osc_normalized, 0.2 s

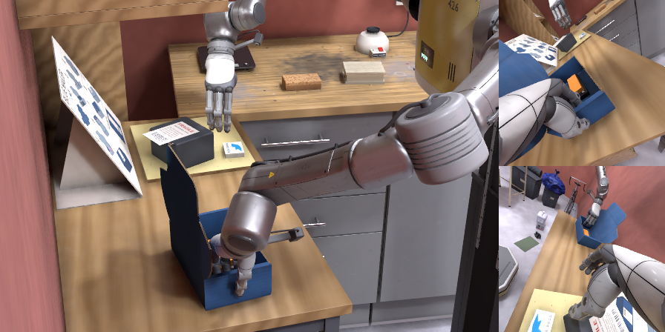R 502 -301 138, 1 0 -100, 35 94 1, 75, tips 11 5 134, 24 97 136, 6 96 135, -11 97 131. L 611 207 37, 0 0 -100, -8 100 0, 4, tips 17 -42 133, 25 -61 135, 7 -62 134, -11 -62 131. Base. Camera 896 1332 911, -23 -85 -47, -96 27 -1

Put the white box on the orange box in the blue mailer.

[-0.114, -0.234, -0.038, 0.004, -0.006, 0.204, -0.55, -0.002, -0.011, 0.000, 0.000, 0.014, -0.003, 0.000, 0.008, 0.000, 0.000, 0.014, 0.000, 0.000, 0.000, 0.000, 0.000, 0.000, 0.000, 1.00, 0.000, 0.000, 0.006, 0.000, 0.000, 0.000, 0.000, 0.000, 0.000, 0.000, 0.000, 0.000, 0.000, 0.000, 0.000]
